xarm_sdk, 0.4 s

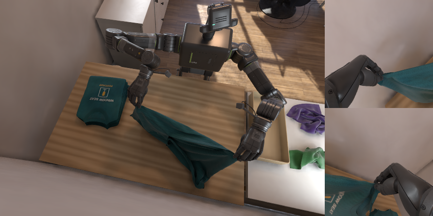R 522 -281 328, 44 -10 -89, 86 -22 46, 0, tips 15 40 125, 22 52 126, 2 47 125, -13 47 122, -28 49 110. L 671 190 346, 47 -15 -87, -83 27 -50, 0, tips 15 -41 125, 21 -55 126, 4 -54 126, -13 -47 121, -28 -49 109. Base. Camera 833 -89 1070, -39 -9 -92, -21 98 -1
right.set_servo_cartesian([521.7, -280.5, 328.4, 152.9, -0.7, 76.1])
right.set_gripper_position(0)
right.move_thumb(15.4, 39.8, 124.5)
right.move_index(21.7, 52.1, 126.2)
right.move_middle(2.2, 47.4, 124.7)
right.move_ring(-12.7, 47.2, 122.0)
right.move_little(-28.0, 48.7, 109.5)
left.set_servo_cartesian([671.0, 190.2, 346.2, -150.3, 0.4, -107.8])
left.set_gripper_position(0)
left.move_thumb(14.6, -41.4, 124.6)
left.move_index(20.8, -54.9, 126.5)
left.move_middle(4.3, -54.0, 125.7)
left.move_ring(-12.6, -46.8, 121.4)
left.move_little(-27.7, -48.6, 108.8)
base.move(0.0, 0.0, 0.0)

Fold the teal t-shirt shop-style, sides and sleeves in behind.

right.set_servo_cartesian([547.2, -282.7, 358.2, 149.0, -0.8, 78.4])
right.move_thumb(20.3, 76.9, 104.6)
right.move_index(18.4, 27.5, 114.0)
right.move_middle(5.2, 37.8, 119.3)
right.move_ring(-12.7, 47.6, 122.0)
right.move_little(-27.8, 49.2, 109.1)
left.set_servo_cartesian([661.9, 215.0, 398.4, -144.6, 0.4, -104.1])
left.set_gripper_position(1)
left.move_thumb(20.0, -78.6, 104.1)
left.move_index(19.4, -32.2, 115.6)
left.move_middle(4.9, -43.1, 120.3)
left.move_ring(-12.6, -46.7, 121.4)
base.move(0.2, 0.2, 0.0)
